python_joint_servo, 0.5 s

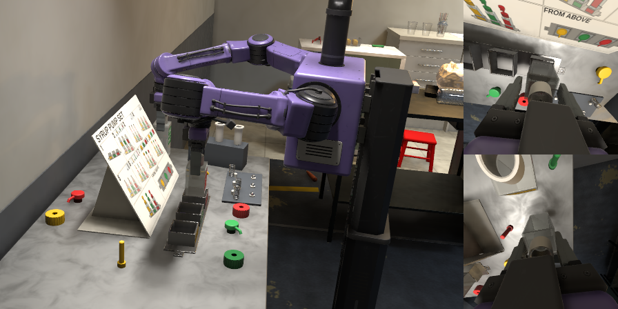R joints 99 40 66 71 -50 -91 46, 612 -288 122, 0 0 -100, 15 -99 0, 56. L joints 99 28 74 115 -61 -91 122, 389 33 123, 0 0 -100, 16 -99 0, 74. Torso joints 761. Base. Camera 4 1433 705, 19 -92 -35, -97 -23 8
right.servo_j([1.736, 0.699, 1.160, 1.231, -0.878, -1.583, 0.796])
right.gripper.move(0.056)
left.servo_j([1.724, 0.484, 1.299, 2.014, -1.061, -1.590, 2.135])
left.gripper.move(0.074)
torso.move(0.761)
base.move(0.000, 0.000, 0.000)

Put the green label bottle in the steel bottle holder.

right.servo_j([1.981, 0.757, 1.153, 1.568, -0.741, -1.743, 1.115])
right.gripper.move(0.045)
left.servo_j([1.926, 0.655, 1.389, 2.102, -0.763, -1.763, 2.110])
